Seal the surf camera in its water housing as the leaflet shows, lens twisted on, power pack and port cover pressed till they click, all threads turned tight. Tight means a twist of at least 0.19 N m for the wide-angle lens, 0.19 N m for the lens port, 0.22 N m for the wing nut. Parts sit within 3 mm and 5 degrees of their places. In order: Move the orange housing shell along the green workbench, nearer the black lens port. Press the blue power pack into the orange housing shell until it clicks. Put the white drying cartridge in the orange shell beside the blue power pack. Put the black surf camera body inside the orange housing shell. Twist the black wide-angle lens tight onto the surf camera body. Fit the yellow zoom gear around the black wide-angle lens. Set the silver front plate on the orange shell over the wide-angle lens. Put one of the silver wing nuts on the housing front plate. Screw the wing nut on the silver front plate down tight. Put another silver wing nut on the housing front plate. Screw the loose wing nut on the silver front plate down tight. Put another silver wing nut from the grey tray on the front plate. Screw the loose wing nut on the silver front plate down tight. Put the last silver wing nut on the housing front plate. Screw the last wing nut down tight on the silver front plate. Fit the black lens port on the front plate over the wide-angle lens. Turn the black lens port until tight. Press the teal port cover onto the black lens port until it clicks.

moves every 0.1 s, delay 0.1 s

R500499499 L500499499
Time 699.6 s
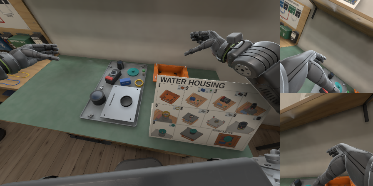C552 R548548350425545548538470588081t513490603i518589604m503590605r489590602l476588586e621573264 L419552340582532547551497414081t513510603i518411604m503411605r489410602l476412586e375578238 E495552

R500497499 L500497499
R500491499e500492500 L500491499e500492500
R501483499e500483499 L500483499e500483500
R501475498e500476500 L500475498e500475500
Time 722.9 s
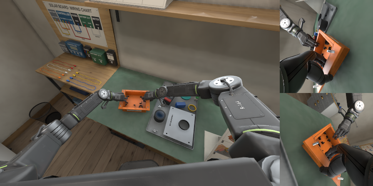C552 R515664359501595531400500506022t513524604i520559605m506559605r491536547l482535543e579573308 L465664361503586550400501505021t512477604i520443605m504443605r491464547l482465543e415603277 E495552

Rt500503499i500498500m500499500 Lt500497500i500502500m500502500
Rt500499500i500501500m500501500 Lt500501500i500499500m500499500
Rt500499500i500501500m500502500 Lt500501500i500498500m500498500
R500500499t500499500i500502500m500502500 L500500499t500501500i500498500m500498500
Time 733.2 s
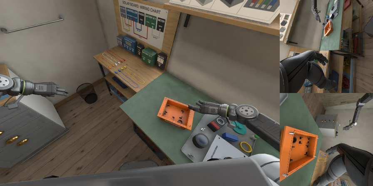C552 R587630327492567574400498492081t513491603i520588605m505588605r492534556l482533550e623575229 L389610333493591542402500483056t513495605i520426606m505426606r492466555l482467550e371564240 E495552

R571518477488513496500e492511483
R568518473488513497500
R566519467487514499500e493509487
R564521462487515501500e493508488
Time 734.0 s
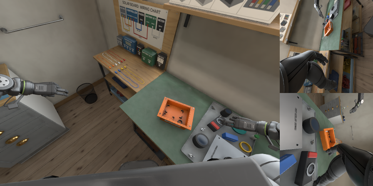C552 R635646304514585550403502524081t513491603i520588605m505588605r492534556l482533550e618581220 L389610333493591542402500483056t513495605i520426606m505426606r492466555l482467550e371564240 E495552

R519529473493508504500
R509521485
R503512494
hold
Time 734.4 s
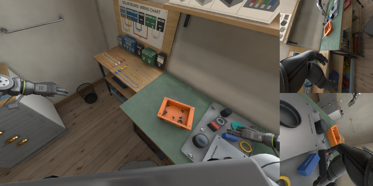C552 R644657294514590540406499535081t513491603i520588605m505588605r492534556l482533550e616585221 L389610333493591542402500483056t513495605i520426606m505426606r492466555l482467550e371564240 E495552

hold
hold
hold
R500499499i499500500m500494500
Rt500499500i497501500m499475495
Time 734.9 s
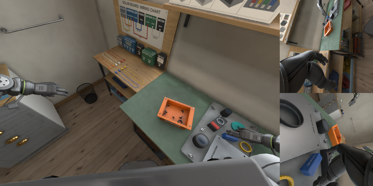C552 R644658293515591540406500535081t513491603i520588605m505588605r492534556l482533550e616585221 L389610333493591542402500483056t513495605i520426606m505426606r492466555l482467550e371564240 E495552

Ri494501499m499456479
Rt500499500i494501499m500457465
Rt500499500m501474463
Ri498503499
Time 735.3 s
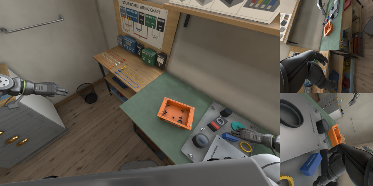C552 R644658293515591540406500535061t513490603i514586605m504541580r492534556l482533550e616585221 L389610333493591542402500483056t513495605i520426606m505426606r492466555l482467550e371564240 E495552

hold
Rm500499497
R500501499500501500500t500502500i500499500
R499510499t500505502i500494502m500500499r500500499e500502503
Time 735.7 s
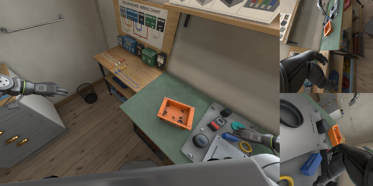C552 R644658293515591540406500535061t513489603i513589604m505537563r492534556l482533550e616585221 L389610333493591542402500483056t513495605i520426606m505426606r492466555l482467550e371564240 E495552

R498519499500502500500t500502500i500499500r500499500
R498523499t500503501i500498501
R498521499
R499513499
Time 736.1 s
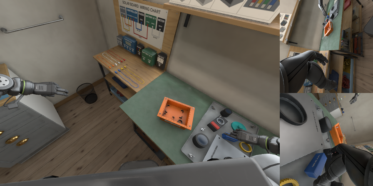C552 R643664293515591540407500537055t513493604i513584605m505537562r492533556l482533550e616587223 L389610333493591542402500483056t513495605i520426606m505426606r492466555l482467550e371564240 E495552

Rr500501500
hold
R500500499t500503500i500498500
Rt500505500i500496500
hold
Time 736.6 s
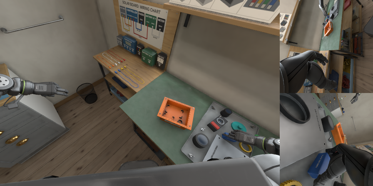C552 R643667293515591539407500537053t513495605i513584606m505537562r492534556l482533550e615589225 L389610333493591542402500483056t513495605i520426606m505426606r492466555l482467550e371564240 E495552

Rt499504500i499496500
Rt499504500i499501500
Rt500504500
Rt500507501i500491501m500500499r500500499
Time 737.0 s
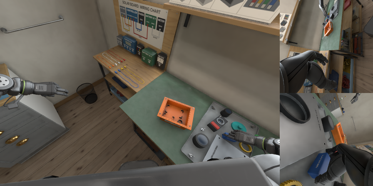C552 R643667293515591539407500537047t512500605i512582605m505537562r492534556l482533550e615590225 L389610333493591542402500483056t513495605i520426606m505426606r492466555l482467550e371564240 E495552

Rt501515500i501481501m500500497r500500497l500500498
Rt501523499i502473500
Rt501524499i502477500m500500497l501500498
Ri501477499m500500497r500500498l501500498
Rt501524498r500500498
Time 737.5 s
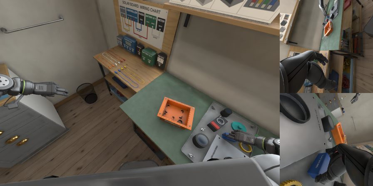C552 R643667293515591539407500537044t513502605i513578606m505537559r492534553l482533548e615590225 L389610333493591542402500483056t513495605i520426606m505426606r492466555l482467550e371564240 E495552

Rm500500497r500500498l500500498
hold
Rt501524499m500500498r500500498l500500498
Rm500500498r500500498
R499499499
Rm500501498r500501498l500501499
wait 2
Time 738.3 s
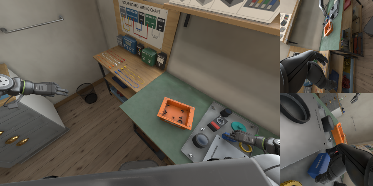C552 R643667293516591539407500537044t513502605i512578605m505538553r492534548l482534544e615590225 L389610333493591542402500483056t513495605i520426606m505426606r492466555l482467550e371564240 E495552

R499497499
R499492499r499501499l500501499
R500481499
R500468499
R497453500
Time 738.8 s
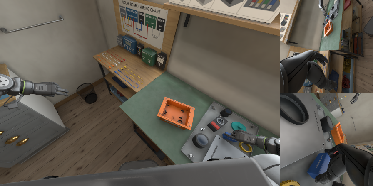C552 R643664293515591539407500537044t513502605i512578605m505538553r491535547l482535543e615588223 L389610333493591542402500483056t513495605i520426606m505426606r492466555l482467550e371564240 E495552

R490444503e503478476
R474446509e494492475
R458457515500501500500e486509478
R445474520500502500500e481522485
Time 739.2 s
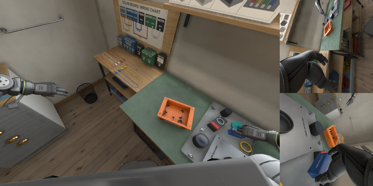C552 R639647295516591539407500537044t513502605i512578605m505538553r491535547l482535543e616581215 L389610333493591542402500483056t513495605i520426606m505426606r492466555l482467550e371564240 E495552

R439487524e485521492
R435495525501502501500e492513499
R433498525
R433499525501501501500t500524499r500501500
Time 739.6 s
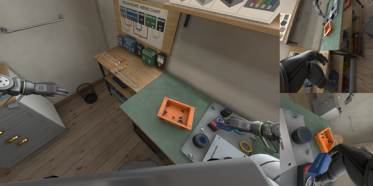C552 R618640303518591538408501539044t513502605i512578605m505538553r491535547l482535543e611587211 L389610333493591542402500483056t513495605i520426606m505426606r492466555l482467550e371564240 E495552

R433499525501501501500
R432499525501502501500
R432499525
R432499525501501501500
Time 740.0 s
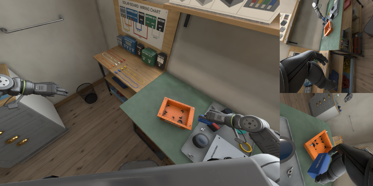C552 R597640311518591538409501541044t513502605i512578605m505538553r491536547l482535543e612589216 L389610333493591542402500483056t513495605i520426606m505426606r492466555l482467550e371564240 E495552

R433499525501501501500
R434500525501501501500
R436501524501501501500
R443508521501501501500
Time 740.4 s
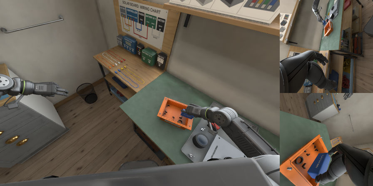C552 R573640321519591538410501543044t513502605i512578605m505538553r491536547l482535543e610597229 L389610333493591542402500483056t513495605i520426606m505426606r492466555l482467550e371564240 E495552

R454515516500501501500
R471521510
R486522504
R496516500
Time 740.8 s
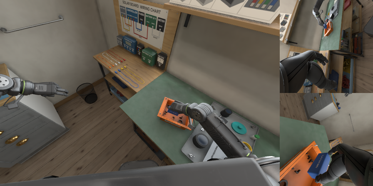C552 R553645328519591537411500545044t513502605i512578605m505538553r491536547l482535543e601609238 L389610333493591542402500483056t513495605i520426606m505426606r492466555l482467550e371563240 E495552

hold
hold
hold
hold
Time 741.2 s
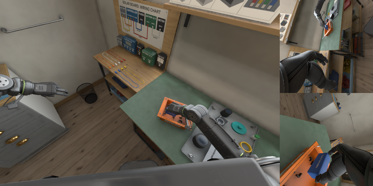C552 R551649329519591538410500544044t513502605i512578605m505538553r491536547l482535543e599610238 L389610333493591542402500483056t513495605i520426606m505426606r492466555l482467550e371563240 E495552

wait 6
R501500499
hold
hold
hold
R501507498501500500500
R501516497
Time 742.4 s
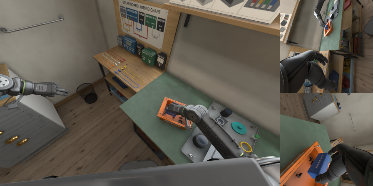C552 R552649329519591538410500544044t513502605i512578605m505538553r491536547l482535543e599610238 L389610333493591542402500483056t513495605i520426606m505426606r492466555l482467550e371563240 E495552

R500522497
R500523498501499500500e492506496
R500522498
R501519499
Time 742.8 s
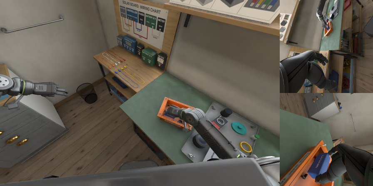C552 R551657328519590539410500544044t513502605i512578605m505538553r491536547l482535543e597611237 L389610333493591542402500483056t513495605i520426606m505426606r492466555l482467550e371563240 E495552

R501512499
hold
hold
hold
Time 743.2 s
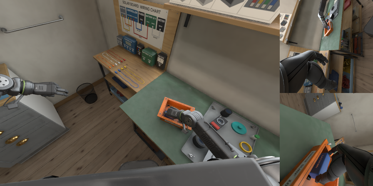C552 R552661328518590539410500544044t513502605i512578605m505538553r491536547l482535543e596612236 L389610333493591542402500483056t513495605i520426606m505426606r492466555l482467550e371563240 E495552

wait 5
R500501499500501500500
R500503499
R500505499499501500500
R500505499
R500505499
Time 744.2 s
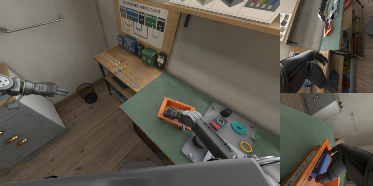C552 R551663328519590538410500544044t513502605i512578605m505538553r491536547l482535543e595613236 L389610333493591542402500483056t513495605i520426606m505426606r492466555l482467550e371563240 E495552

R501505499
R501506499
R501506499
R501504499
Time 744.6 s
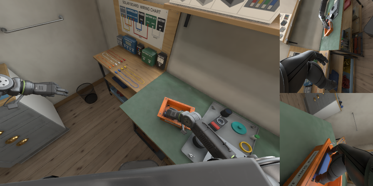C552 R551665328519591538411500545044t513502605i512578605m505538553r491536547l482535543e595613236 L389610333493591542402500483056t513495605i520426606m505426606r492466555l482467550e371563240 E495552

hold
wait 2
R501502499t501536495i503465496
R501504499t502543491i504458492
R501506499t503544491i504457492
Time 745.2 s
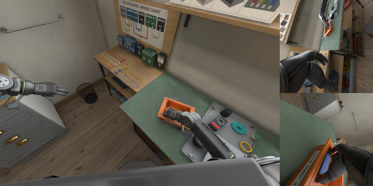C552 R551666328519591538411500545044t512502605i512578605m505538553r491536547l482535543e594613237 L389610333493591542402500483056t513495605i520426606m505426606r492466555l482467550e371564240 E495552

R501507499t504544490
R501508500
R501509501
R501511501
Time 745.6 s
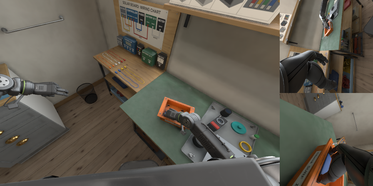C552 R551667329519590538411500545043t509503605i510578605m505538553r491536547l482535543e594614237 L389610334493590542402501483056t513495605i520426606m505426606r492466555l482467550e371564241 E495552

R501512501
hold
hold
hold
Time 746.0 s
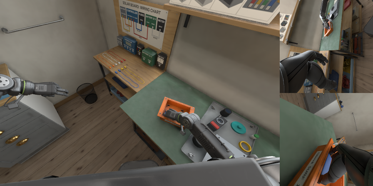C552 R551667329519590539411500545043t508502604i510578605m505538553r491536547l482535543e594614238 L390610334493590542402501483056t513495605i520426606m505426606r492466555l482467550e372564242 E495552

R503505501
R503500501t505533496i505466497
R503499501t502511500i502488501
Rt499499500i499500500
Rt498498500i499501500
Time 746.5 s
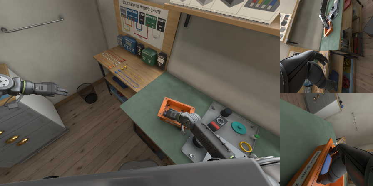C552 R552667328519590538411500545044t510502604i511579605m505538553r491536547l482535543e595613237 L390610333493591542402501483056t513495605i520426606m505426606r492466555l482467550e371564241 E495552

Rt498498500i499501500
Rt499498500i500501500
Rt500494500i500504500m500500501r500499501l500500501
Rt502494500i502506499m500499504r500500503l500499503
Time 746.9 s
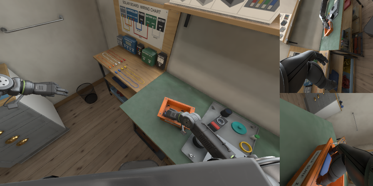C552 R552667328519591538411500545048t508499604i510582605m505538553r491536547l482535543e595613237 L389610333493591542402500483056t513495605i520426606m505426606r492466555l482467550e371564240 E495552

Rt504495500i503505499m500498506r500498505
Ri503502500m500499506r500499503l501499504
Ri503503499m500500505r500498503l501499503
Rt501500500r500499503l501499503
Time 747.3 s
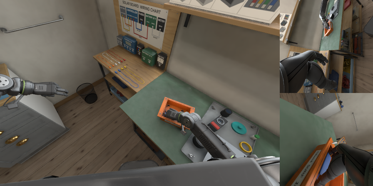C552 R552667328519591538411500545055t511493604i511585605m505536558r491534551l482534546e595613236 L389610333493591542402500483056t513495605i520426606m505426606r492466555l482467550e371563240 E495552

Ri503504499m500500502
Ri503504499
Rm500500501r500500501l500500501
Ri503505499r500500501
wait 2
R500486499i503504499
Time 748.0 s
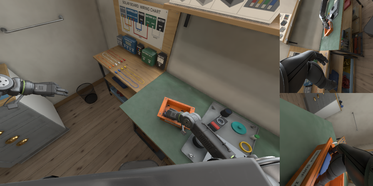C552 R552667328519591538411500545056t512493604i513586605m505537562r491533555l482533550e594613236 L389610333493591542402500483056t513495605i520426606m505426606r492466555l482467550e371563240 E495552

R502470498t501504500i501500500
R511454496500502500500t501509500i499499500e514489495
R523449493501505501500t500513500e519484489
R541459489502513503500t500512500i498498500e518482475
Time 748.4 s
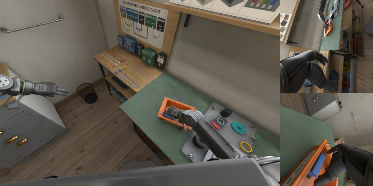C552 R553658327519591538411500545052t513497605i514586605m505537562r491533555l482533550e597611236 L389610333493591542402500483056t513495605i520426606m505426606r492466555l482467550e371563240 E495552

R557474485503521506500t500512500e513481462
R567488482503525507500t500505500i499491501e506483455
R572495481503526507500t501518498i501476501m500500498r500501498l500500498e501484456
R573499480503526506500t500503500i500495500m500500501r500500501l501500500e497486460
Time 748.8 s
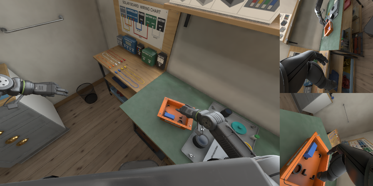C552 R571647323521591536423493563037t513511605i513583605m505537562r491533555l482533550e603604224 L389610333493591542402501483056t513495605i520426606m505426606r492466555l482467550e371563240 E495552

R573500480503526506500i500497499m500500501r500500501e495488465
R574500480503525506500i499500499m500500501l500500501e493490471
R574500480503525505500i500494499e493493477
R574500480502526504500i500495500
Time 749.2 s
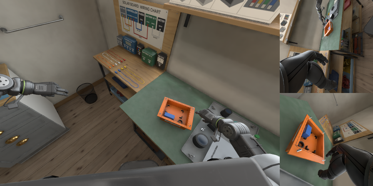C552 R597646316524592532447485583027t513515604i513572605m505537563r492534556l482533550e602599211 L389610333493591542402500483056t513495605i520426606m505426606r492466555l482467550e371564240 E495552

R573500480500527503500t500501500i500497500
R573500481498527500500t501516497i501485498m500500498r500500498l501500499
R572500481495528498500t499500500i500498500m500499500r500501500l501500500
R572500481494528497500t500497500m500500501r500501500
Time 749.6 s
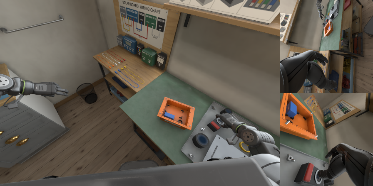C552 R623646310528593524477483596021t513517604i513564605m505537562r492534555l482533550e600598207 L389610333493591542402500483056t513495605i520426606m505426606r492466555l482467550e371564241 E495552

R572500481493529497500m500500501r500500501
R573500481493529497500i500502500
R573500482493529497500t500499500
R572501482493529496500
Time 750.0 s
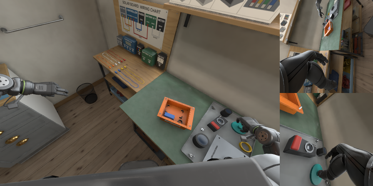C552 R649647303536593505510491599024t513514604i513565605m505536563r492534556l483533550e600601211 L389610333493591542402500483056t513495605i520426606m505426606r492466555l482467550e371564240 E495552

R570502482493528496500
R561509484493525497500
R549516487495519497500
R530522491497512498500
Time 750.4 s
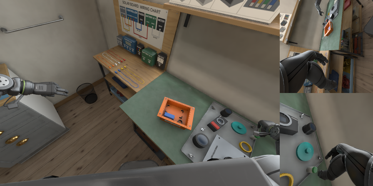C552 R674648296536592484543499590024t513514604i513564605m505536562r492534556l483533550e604602223 L389610333493591542402500483056t513495605i520426606m505426606r492466555l482467550e371564240 E495552

R515523495
R504517497
hold
hold
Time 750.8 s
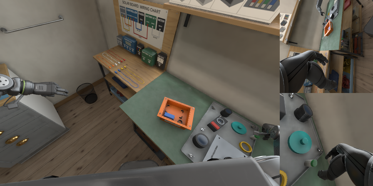C552 R682656294536591478552500586024t513514604i513564605m505536562r492534556l483533550e605603229 L389610333493591542402500483056t513495605i520426606m505426606r492466555l482467550e371564240 E495552

hold
hold
hold
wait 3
R500510500
